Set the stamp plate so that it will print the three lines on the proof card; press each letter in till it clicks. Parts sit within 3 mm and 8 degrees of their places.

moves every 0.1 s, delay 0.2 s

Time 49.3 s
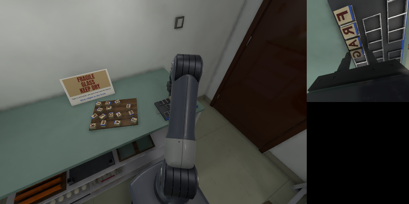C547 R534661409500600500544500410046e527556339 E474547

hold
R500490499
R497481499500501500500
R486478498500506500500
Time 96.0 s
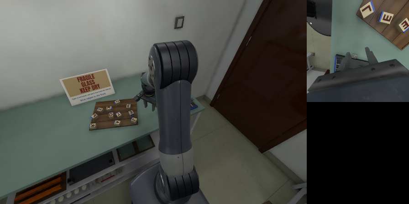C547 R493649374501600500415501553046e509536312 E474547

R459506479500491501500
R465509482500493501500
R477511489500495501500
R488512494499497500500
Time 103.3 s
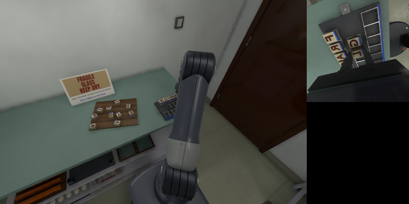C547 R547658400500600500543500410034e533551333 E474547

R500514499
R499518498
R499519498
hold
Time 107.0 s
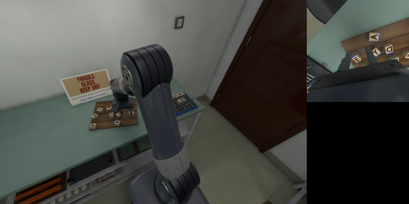C547 R458649362500600501400500490046e494538308 E474547

R486511494500508501500
R495507498500504501500
hold
R501500499
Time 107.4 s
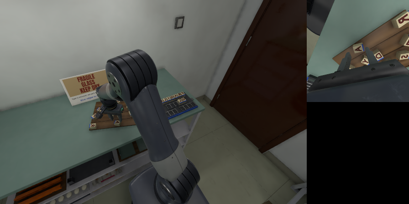C547 R442654355500600500402500518046e486541309 E474547

hold
hold
hold
R502499501
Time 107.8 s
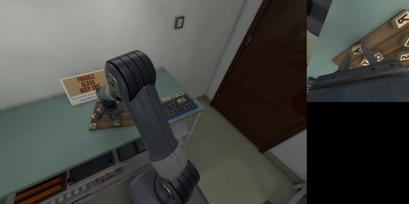C547 R442655355500600500402500519046e486541309 E474547

hold
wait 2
R501505500
R501510500500500499500
R500513500
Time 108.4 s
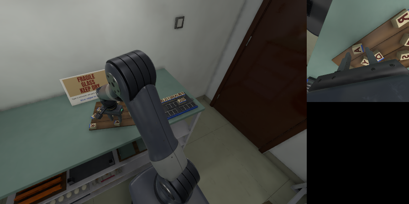C547 R442655355500600500402499519046e486541309 E474547

R500513500
R501510499
R501506499
hold
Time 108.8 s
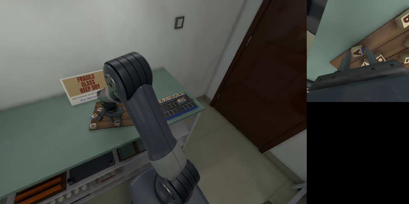C547 R442659355501600500402501519046e483543312 E474547

R501500500
R501499500500500500478
hold
hold
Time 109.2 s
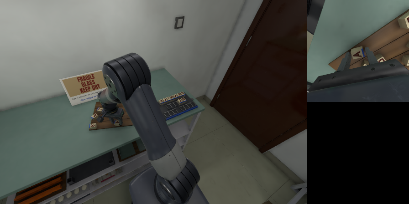C547 R442662355501600500402500519046e483544312 E474547

hold
hold
hold
R501490500
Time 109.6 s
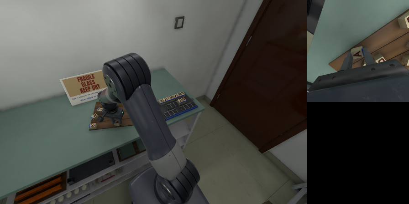C547 R442662355501600500402501519034e483544312 E474547

R502480500
R505474501500497500500
R510473504500494500500
R525478510500487500500
R539485516500480500500
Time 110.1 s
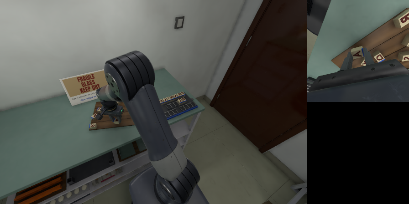C547 R442655356501600500401501517034e486541309 E474547

R547490519500476500500
R548493520500473500500
R547495520500471499500
R545496519501470499500
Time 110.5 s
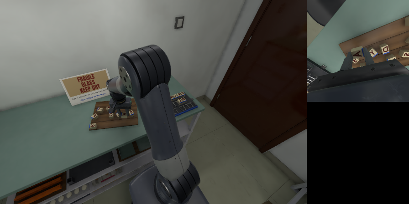C547 R457648362500600500400500490034e495537308 E474547

R544498518501470500500
R543498518500470500500
R542498518500469499500
R542499517500469499500
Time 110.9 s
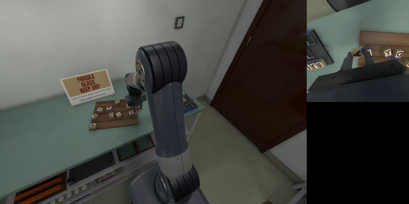C547 R476646370499600501414500449034e503536310 E474547

R541499517501469499500
R542499517501469500500
R543500517500469500500
R544501518500469499500
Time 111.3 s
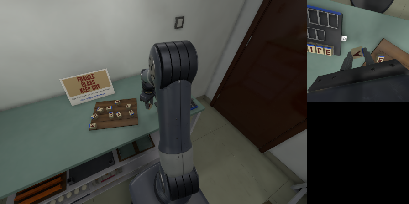C547 R492646377500600500441500419034e510536313 E474547

R545501519500469499500
R546501519500469499500
R549503520500469500500
R549505520501471500500
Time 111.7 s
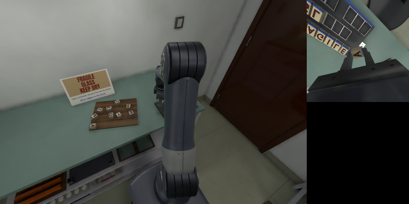C547 R513646386499600500489500401034e517538318 E474547

R544507518501476499500
R536509514500481499500
R524511509500487499500
R513510505501492500500
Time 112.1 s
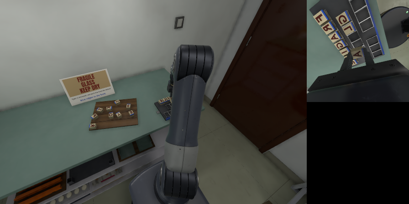C547 R533648394499600500531500405034e526543325 E474547

R505506502501496500500
hold
hold
R499499499
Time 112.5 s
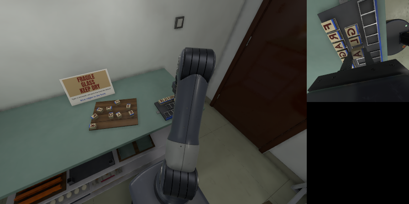C547 R541653397499600500544500410034e529546329 E474547

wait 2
R499499499
hold
R499499499
hold
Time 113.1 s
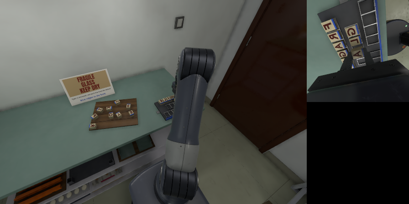C547 R540653397500600500544500410034e529546329 E474547

hold
R500500499
R500502499
R500505499
R500508499
R500511499
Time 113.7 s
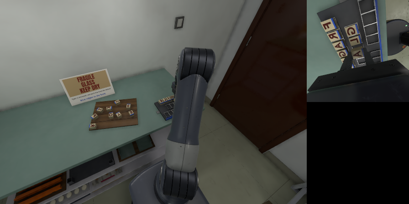C547 R540653397500600500544500410034e529546329 E474547

R500512499
R500510499
R500509499
R500511499
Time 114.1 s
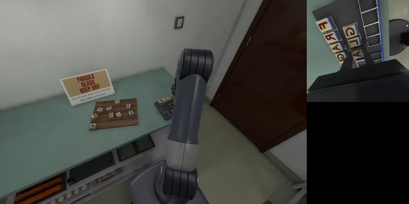C547 R540658397500600500544500410034e529548331 E474547

R500513499499500500500
R500517498
R500519498
hold
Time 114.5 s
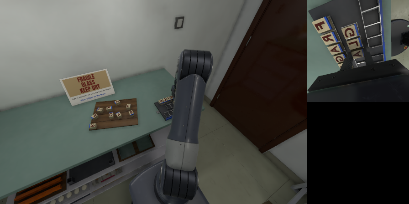C547 R540660398500600500544500410034e530549333 E474547

R499519498
hold
hold
R499510498
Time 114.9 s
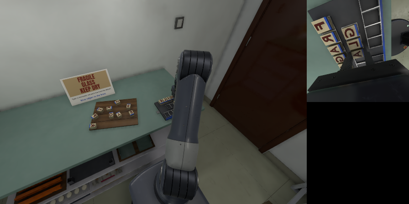C547 R540660398499600500544500410034e530550334 E474547

R499502498
R499500498
R499500498500500500512
hold
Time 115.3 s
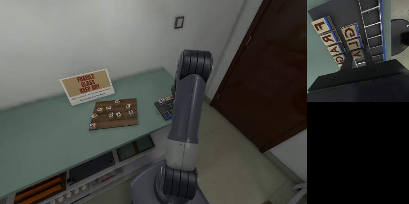C547 R540660397499600500544500410034e530549332 E474547

hold
hold
hold
hold
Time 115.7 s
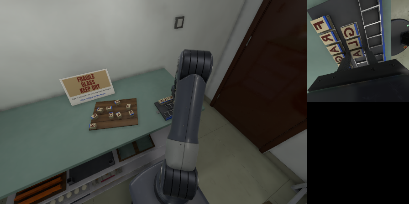C547 R540660397499600500544500410046e530549332 E474547

R500490499
R497481500500501500500
R487479500500504500500
R474481500500508500500
R458485500500513500500
R447489500500517500500
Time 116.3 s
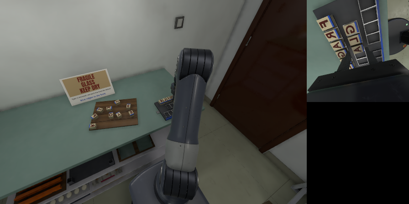C547 R537654397499600500541500409046e528547330 E474547

R441493500500520500500
R440496501500521500500
R440497501500523501500
R440498500500525501500
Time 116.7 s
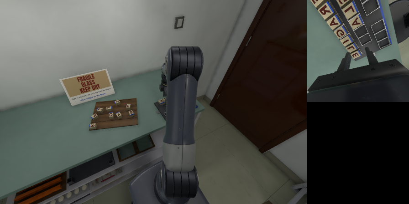C547 R517649397500600500519500402046e518544327 E474547

R440498500500525501500
R441499500500525500500
R442500500500526500500
R440500500500526501500
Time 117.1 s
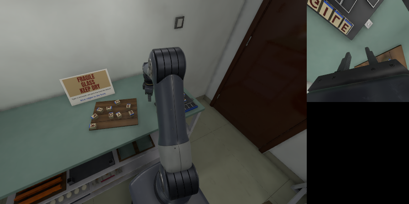C547 R490648398500600500483500401046e507546328 E474547

R440501501500525501500
R440502500500523500500
R441503500500522500500
R444504500501520501500
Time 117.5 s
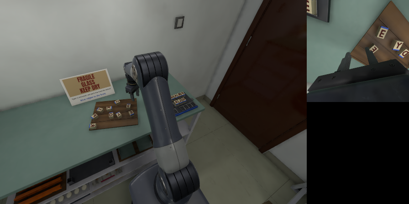C547 R464649398500600500447500415046e495551330 E474547

R451507500501516501500
R460509500500512501500
R475511500500508501500
R487511499500505501500
